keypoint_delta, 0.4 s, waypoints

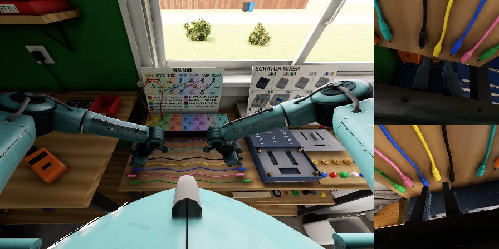R 226 519 282, 60 80 0, 0 0 100, 21. L -238 520 279, -61 80 -1, 1 0 -100, 21. Base. Head 0 46. Camera 560, 0 72 70, 100 0 0

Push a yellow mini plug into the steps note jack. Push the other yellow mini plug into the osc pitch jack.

R500515505500500504500500495 L500513502500500505500500496 B500500500 E500500
